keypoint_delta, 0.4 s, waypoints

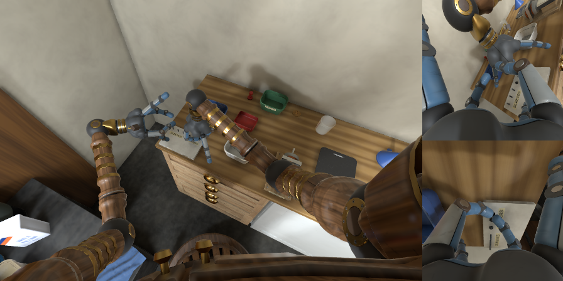R -56 878 543, 0 100 -1, -93 0 -37, 5, tips 0 -12 163, 134 0 167, 0 13 164, -138 0 165. L -174 715 540, 94 17 29, 30 0 -95, 23, tips 0 21 179, 146 0 157, 0 -21 179, -146 0 158. Base. Head -13 58. Camera 910, 0 85 52, 100 0 0

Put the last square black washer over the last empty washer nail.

R499509499496500498505500502t500502498m501496498r498500499 L500500500498500504501500495t500500500i500500500m500500500r500500500 E500500
